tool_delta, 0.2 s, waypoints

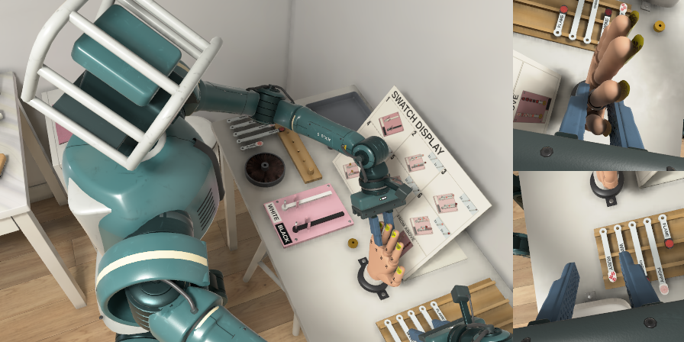R 338 958 368, -19 84 50, 93 0 36, 44. L 294 975 591, 22 81 -54, -93 1 -37, 21. Base. Camera 1930, 0 78 63, 100 0 0

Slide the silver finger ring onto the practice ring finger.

L500500500500500500514 B500500500
